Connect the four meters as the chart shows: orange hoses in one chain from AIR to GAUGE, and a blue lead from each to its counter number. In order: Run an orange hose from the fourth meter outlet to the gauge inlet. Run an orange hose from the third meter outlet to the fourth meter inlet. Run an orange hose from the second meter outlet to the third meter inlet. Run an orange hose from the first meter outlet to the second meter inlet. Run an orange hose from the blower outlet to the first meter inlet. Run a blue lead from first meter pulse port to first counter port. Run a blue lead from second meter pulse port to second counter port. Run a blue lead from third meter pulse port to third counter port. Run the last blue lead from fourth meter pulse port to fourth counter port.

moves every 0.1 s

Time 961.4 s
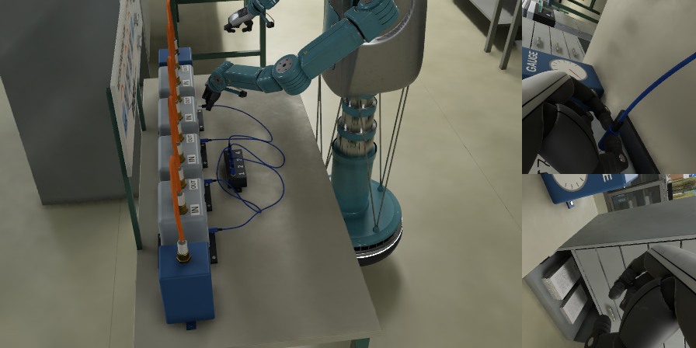C539 R472759791492584554401500486013t518527606i517567607m506544574e529707835 L444788701461592493517500401001t518465607i521444608m507455562e516719638

L495500499
L495500499
L495500499
L497500500
hold
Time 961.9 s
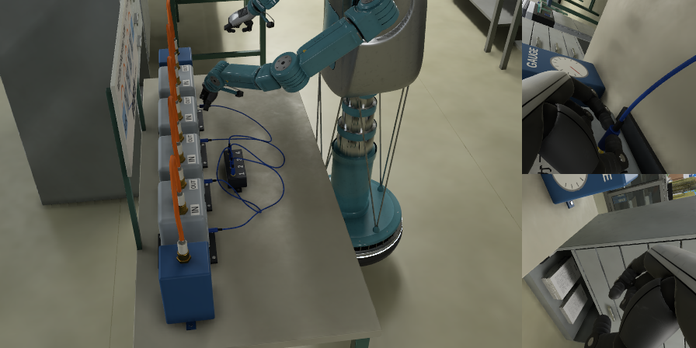C539 R472759791492584554401500486013t518527606i517567607m506544574e529707835 L442788701462592493516499401001t518465607i521444608m507455562e516718640

Lt501490496i500511493m500500501
Lt502488494i501512492
L499500500500500501500t501489495i500511493
L499500500499500505500
L497499498499499508500t502486493i503513491
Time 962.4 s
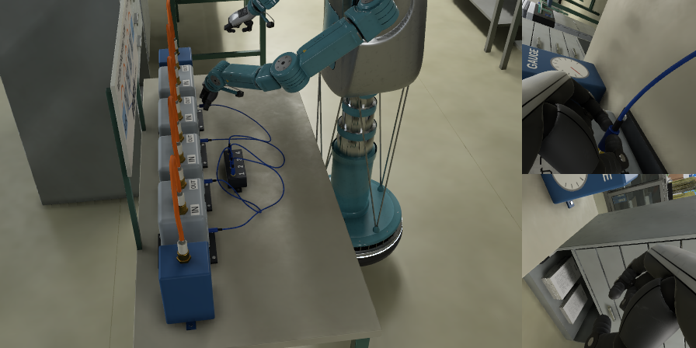C539 R472759791492584554401500486013t518527606i517567607m506544574e529707835 L442788701459591493516499401001t518465607i519444608m507455563e516719639

L495498497499499507500t502484491i503515489e500498495
L491497496t502482490i504517488e497495500
L488497495t502480488i504519486
L487497495t502478487i504520484
L485496493500500501500
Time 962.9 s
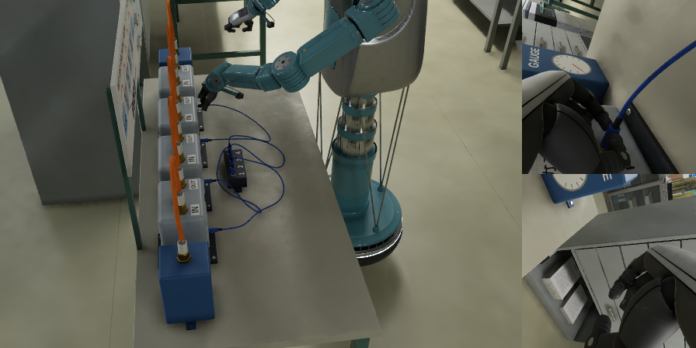C539 R472759791492584554401500486013t518527606i517567607m506544574e529707835 L440787701455589492516499401001t521465606i519443608m507455563e515718639

L484496493
L485496493t499479486i504520486
hold
hold
hold
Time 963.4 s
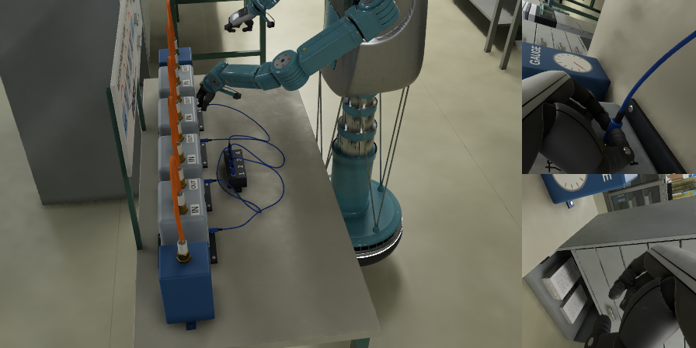C539 R472759791492584554401500486013t518527606i517567607m506544574e529707835 L438787700455589492515499401000t525464605i519443608m507455563e515718641

L488497493
L486497492
L484497492
L482497492
L483496492
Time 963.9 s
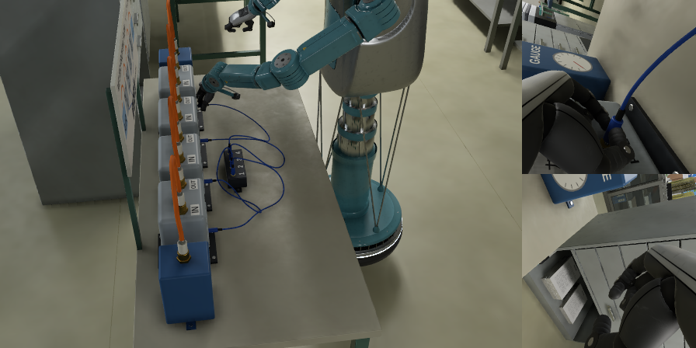C539 R472759791492584554401500486013t518527606i517567607m506544574e529707835 L438787700455589493515499401000t525463605i519443608m506455563e515718642

L483496492
hold
hold
L491498496
L499500499t496485491i503516489
L500500500t499495498i501506497
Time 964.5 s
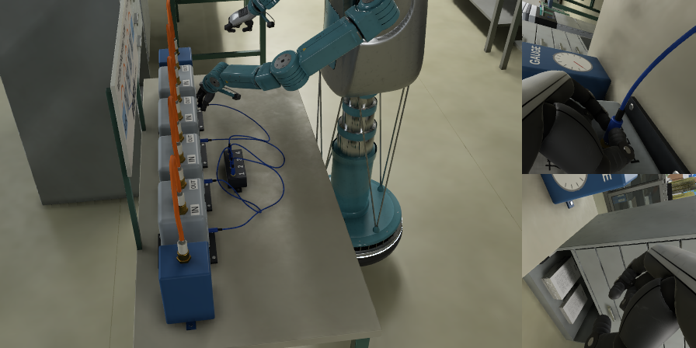C539 R472759791492584554401500486013t518527606i517567607m506544574e529707835 L438787700453588492515499401000t525463605i519443609m506455563e515718640

Lt500501500i500500499
Lt501501500i500499500
L498501500t501502500i500498499
Lt501502501i500497500
Lt498505500i499493500m500501502
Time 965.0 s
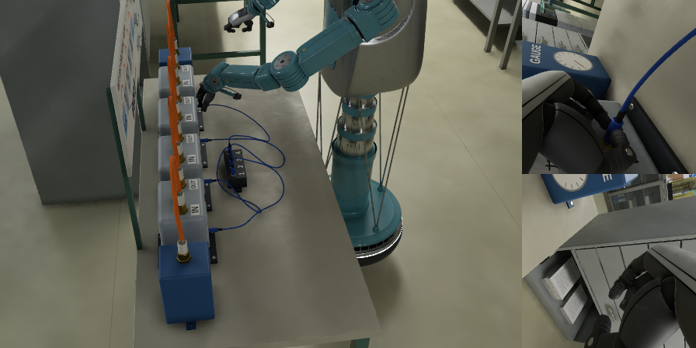C539 R472759791492584554401500486013t518527606i517567607m506544574e529707835 L438787700453588492516500401004t526466605i519440608m506455563e515718640

Lt496507501m500499504
Lt495507501i499496500m500501507
L499500500t494502501m500503509
L500500500t496499500m500501510
L504501500499501504500m499499510
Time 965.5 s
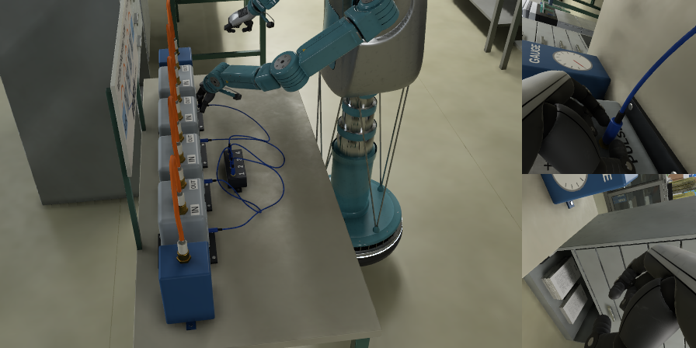C539 R472759791492584554401500486013t518527606i517567607m506544574e529707835 L438787700453588492516500401012t520473607i518435608m506458571e515718640

L508503500499503508500t499498500i500501500
L507503499499503507500t499499500m500499503
Lm500500499
Lm500500497
L500500501t500498500i500503500m500500496
